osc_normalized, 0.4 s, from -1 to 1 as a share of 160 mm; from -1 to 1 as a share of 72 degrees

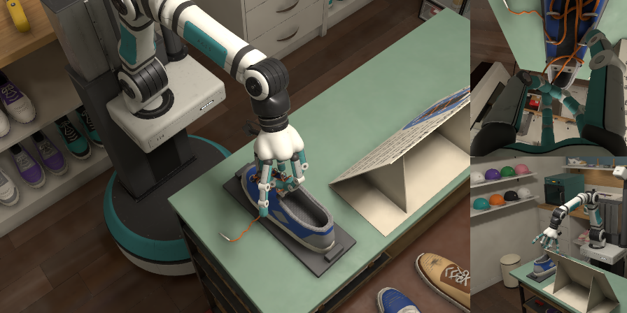R 669 -12 168, 42 -20 -89, 76 61 22, 0, tips 0 -6 135, 89 -29 145, 4 4 136, -7 5 134, -89 -29 145. Base. Camera 1087 -420 1114, -48 33 -81, 66 75 -8

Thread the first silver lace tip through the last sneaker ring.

[0.019, 0.051, 0.004, -0.014, -0.023, 0.009, 1.00, 0.000, 0.000, 0.000, 0.000, 0.000, 0.000, 0.000, 0.000, 0.000, 0.000, 0.000, 0.000, 0.000, 0.000, 0.000, 0.000, 0.000, 0.000]
